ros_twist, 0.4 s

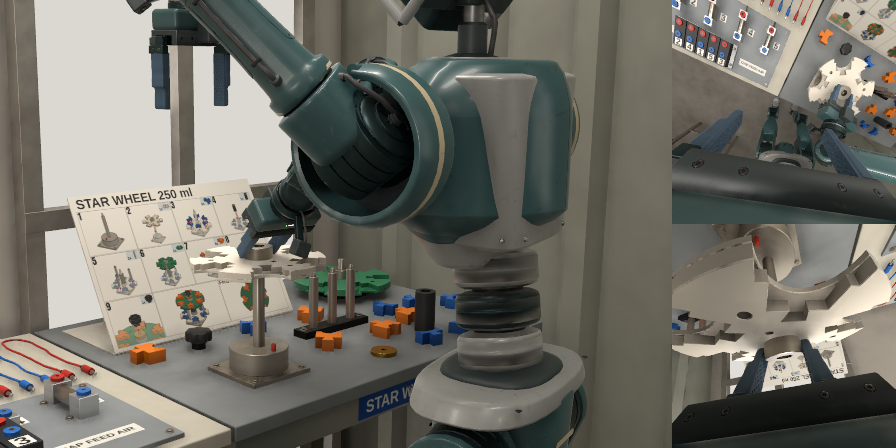R 440 -87 214, 70 -27 -67, 36 93 0, 47. L 402 109 464, 0 0 -100, 0 -100 0, 110. Base. Camera -471 1078 527, 54 -82 -18, -84 -55 1

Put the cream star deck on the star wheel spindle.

right_twist: {linear: {x: -0.002, y: 0.002, z: -0.134}, angular: {x: 0.00, y: 0.00, z: 0.00}}
right_gripper: {position: 0.035}
left_twist: {linear: {x: 0.000, y: 0.000, z: 0.000}, angular: {x: 0.00, y: 0.00, z: 0.00}}
left_gripper: {position: 0.110}
cmd_vel: {linear: {x: 0.000, y: 0.000}, angular: {z: 0.000}}
